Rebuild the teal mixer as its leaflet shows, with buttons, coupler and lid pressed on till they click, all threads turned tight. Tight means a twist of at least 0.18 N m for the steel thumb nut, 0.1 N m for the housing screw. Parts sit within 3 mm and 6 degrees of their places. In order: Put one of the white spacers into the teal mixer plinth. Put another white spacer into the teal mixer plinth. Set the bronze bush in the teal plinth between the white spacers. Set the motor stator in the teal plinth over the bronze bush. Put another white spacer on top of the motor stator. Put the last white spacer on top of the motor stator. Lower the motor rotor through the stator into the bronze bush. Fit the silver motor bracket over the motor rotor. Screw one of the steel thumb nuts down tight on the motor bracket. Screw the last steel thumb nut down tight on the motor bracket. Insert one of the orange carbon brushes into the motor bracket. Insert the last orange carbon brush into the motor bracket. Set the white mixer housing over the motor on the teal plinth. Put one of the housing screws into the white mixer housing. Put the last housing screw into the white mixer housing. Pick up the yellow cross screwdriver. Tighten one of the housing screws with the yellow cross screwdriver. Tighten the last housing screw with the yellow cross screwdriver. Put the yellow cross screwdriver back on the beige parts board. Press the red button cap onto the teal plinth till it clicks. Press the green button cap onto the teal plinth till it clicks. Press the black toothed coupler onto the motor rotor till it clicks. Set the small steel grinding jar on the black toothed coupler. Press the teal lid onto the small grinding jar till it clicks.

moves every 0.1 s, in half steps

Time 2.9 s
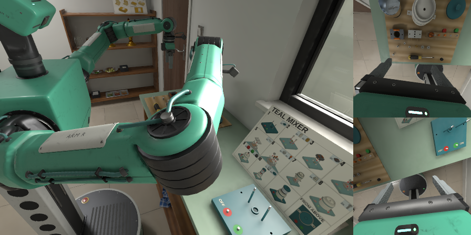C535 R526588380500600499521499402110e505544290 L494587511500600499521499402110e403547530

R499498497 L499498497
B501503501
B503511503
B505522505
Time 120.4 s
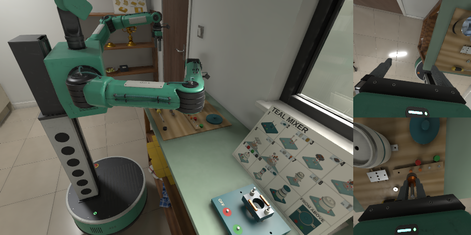C535 R527630474501600500536499407020e515574381 L469587606500600499534499406110e376547612

R534484396e480496414
R534484396e475498412
R535482394e471494419
R535484394e469496422
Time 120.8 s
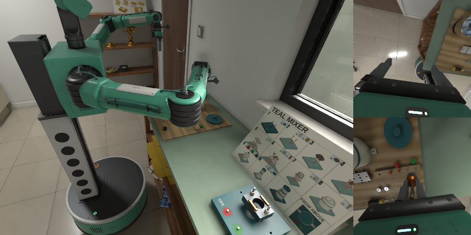C535 R534628451501600500536499407020e509572361 L469588606500600499534499406110e376547612

R535484394e467500428
R535484394e466498434
R532486395e465502440
R534482396e462498441
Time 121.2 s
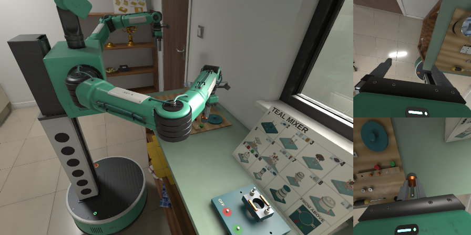C535 R542624428500600499536499407020e501572345 L469587606500600499534499406110e376547612

R534484396e462500446
R534482396498500499500e465500454
R534484396e467502459
R534484396e469496464
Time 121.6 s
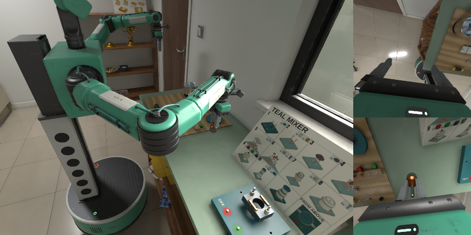C535 R550622405500600499536499407020e492573333 L469587606500600499534499406110e376547612

R533482398
R533482398
R534482396
R534484396
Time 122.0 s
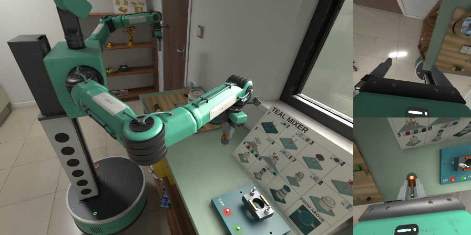C535 R558619382500600499536499407020e485572325 L469587606500600499534499406110e376547612

R533484398
R533484398497500501500
R533484398e495490497
R532482400
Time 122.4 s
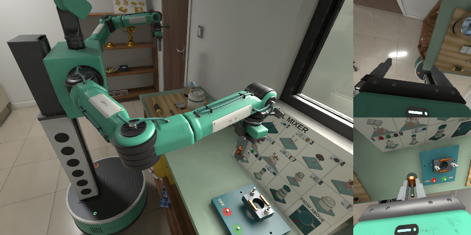C535 R566616359499600498536499407020e482572323 L469587606500600499534499406110e377547612

R533480398
R533486398
R530502403
R527522415
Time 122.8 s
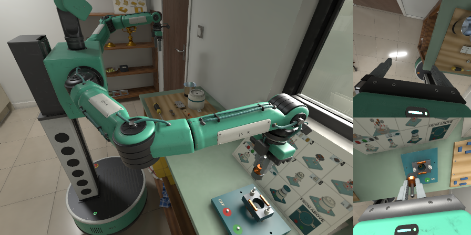C535 R573614336499600498536499407020e482572323 L469587606500600499534499406110e377547612

R520544441
R512558468
R504552488
R498536499e501504503
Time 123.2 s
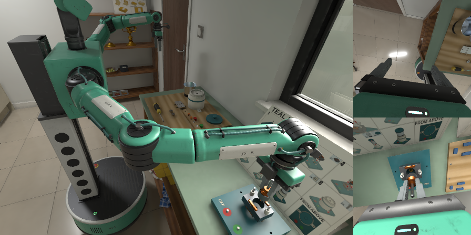C535 R577626327499600498536498407020e484575324 L469587606500600499534499406110e377547612

R496516503
hold
hold
hold
hold
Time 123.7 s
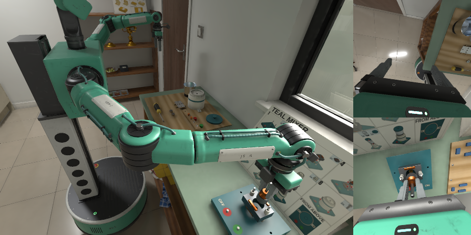C535 R577629327500600498536498407020e483575324 L469587606500600499534499406110e377547612

hold
R496494503
R496494504
hold
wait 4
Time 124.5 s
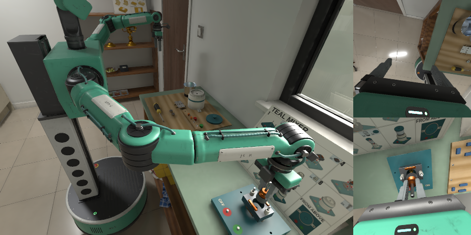C535 R576628328500600498536498407020e483575324 L469587606500600499534499406110e377547612

R497496501
R497500501
R497504501
R497506501
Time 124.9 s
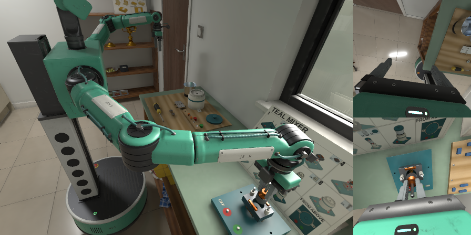C535 R576630328499600498536498407020e483575324 L469587606500600499534499406110e377547612

R497506501
R497506501
R497506501
R497506501
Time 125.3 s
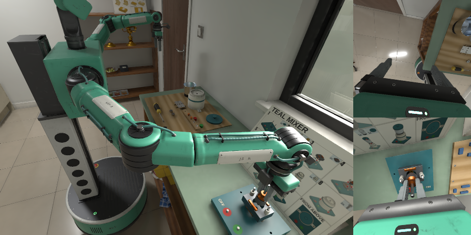C535 R576632328500600498536498407020e483576324 L469587606500600499534499406110e377547612

R497506501
R497506501
R497506501
R497506501
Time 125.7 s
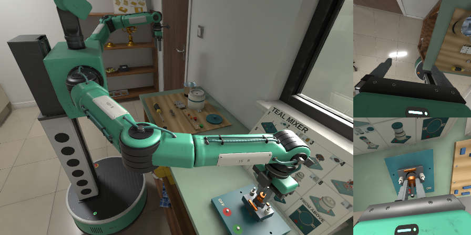C535 R576635328499600498536498407020e483576324 L469587606500600499534499406110e377547612

R497506501
R497506501
R496506500
R496506500
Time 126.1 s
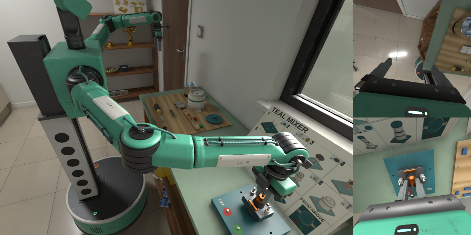C535 R576636328500600498536498407020e483577324 L469587606500600499534499406110e377547612

R497496501
hold
hold
hold
hold
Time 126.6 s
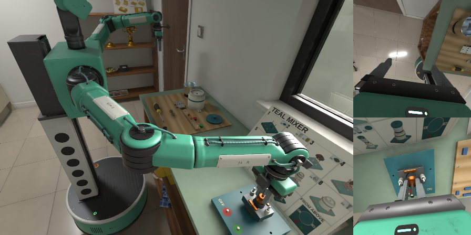C535 R576636328499600498536498407020e483577324 L469587606500600499534499406110e377547612

hold
R496494500
R496492500
R497490501
hold
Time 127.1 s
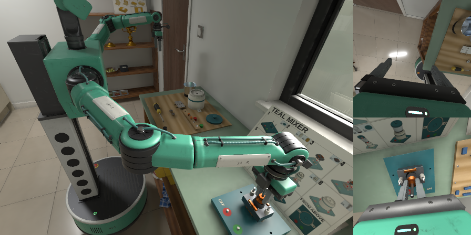C535 R576636328499600498536498407020e483577324 L469587606500600499534499406110e377547612

R497496501
R497502501
R497506501
R497506501
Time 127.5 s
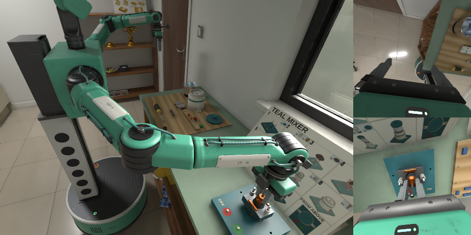C535 R576636328500600498536498407020e483577324 L469587606500600499534499406110e377547612

R497510501
R498498499500500500500
hold
hold
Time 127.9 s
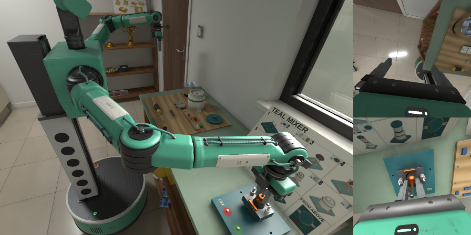C535 R576637328500600497536498407020e483577324 L469587606500600499534499406110e377547612

hold
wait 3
R497496501
R497494501
hold
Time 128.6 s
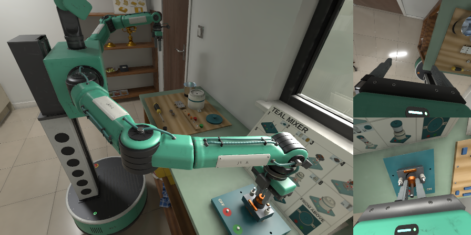C535 R576637328500600497536498407020e483577324 L469587606500600499534499406110e377547612

hold
R497496501
R497502501
R497506501
R497510501
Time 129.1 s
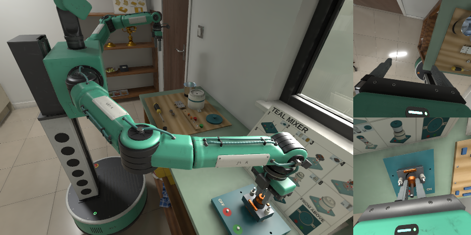C535 R576637328501600497536497407020e483577324 L469587606500600499534499406110e377547612

R497516501
R500498500500500500500
R498498499502500501500
hold
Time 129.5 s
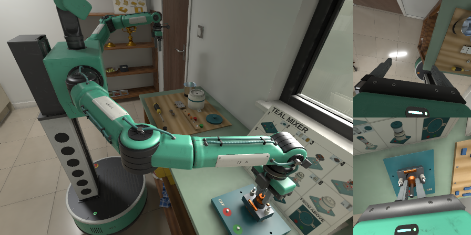C535 R577637328501600497536497407020e483578324 L469587606500600499534499406110e377547612

hold
hold
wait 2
R497494501
R497490501
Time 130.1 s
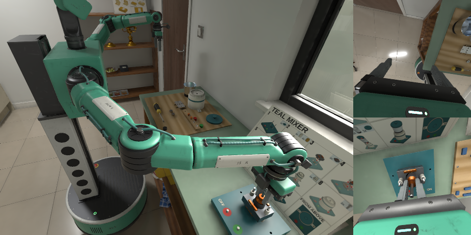C535 R576637328500600497536497407020e483578324 L469587606500600499534499406110e377547612

R497488501
R497492501500500500500
R497494501
hold
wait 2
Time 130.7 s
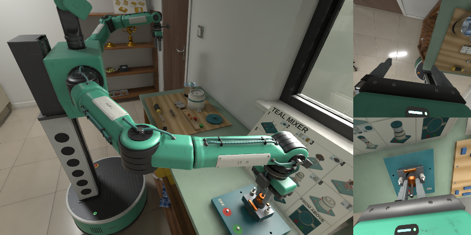C535 R576636328500600497536498407020e483577324 L469587606500600499534499406110e377547612

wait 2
R497498501502500501500
R496500503506500501500
R496504503506500501500
R497506501
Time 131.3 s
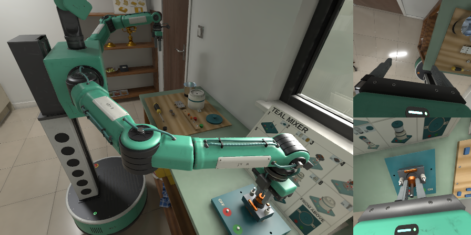C535 R576637328499600501536501407020e483578324 L469587606500600499534499406110e377547612

R497506501
R497506501
R497506501
R497506501
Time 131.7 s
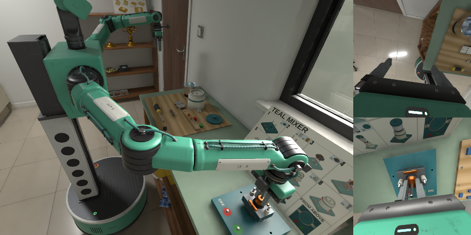C535 R576639328499600501536501407020e483579324 L469587606500600499534499406110e377547612

R497508501
R497506501
R497502501
hold
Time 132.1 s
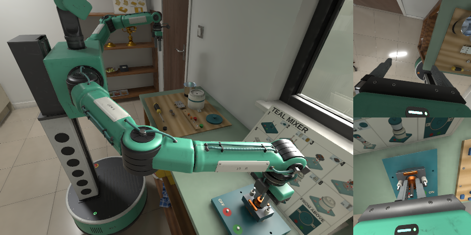C535 R576641328499600501536501407020e484579324 L469587606500600499534499406110e377547612

hold
hold
R497500501
R497506501
hold
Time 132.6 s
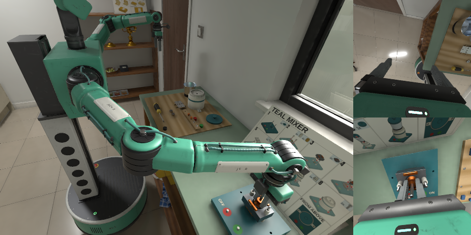C535 R576643328499600501536501407020e484580324 L469587606500600499534499406110e377547612

hold
hold
R496496500500500500510
R497496501500500500506
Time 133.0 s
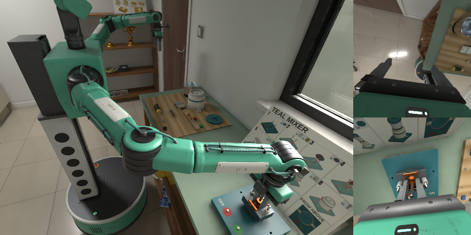C535 R576643328499600501536501407030e484580324 L469587606500600499534499406110e377547612

R498498499
hold
R497486501
R497462501
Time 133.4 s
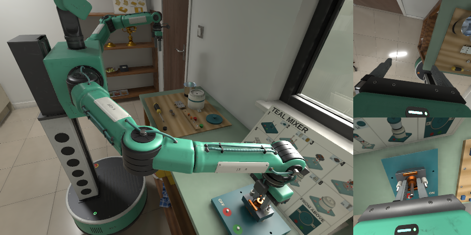C535 R576642328499600501536501407026e484579324 L469587606500600499534499406110e377547612

R497438501
R496420503
R492414512500498500503
R486420533e496474500
